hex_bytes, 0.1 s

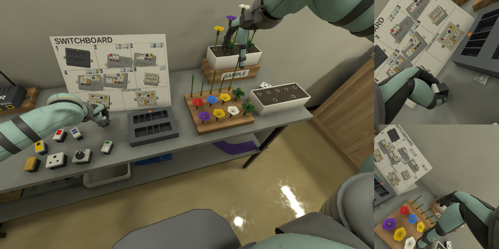R 135 225 408, 0 100 0, -30 0 95, 81, tips 13 -10 103, 18 89 104, 3 90 105. L -307 501 374, -5 100 0, 0 0 -100, 16, tips 13 -25 104, 18 -53 105, 3 -53 105. Base. Camera 551, 3 81 59, 100 -4 0

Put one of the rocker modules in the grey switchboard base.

7FC8018028008008000008008008008008008008008008007EF8047FF8166CC867FCD800800800800800800800800800800800800
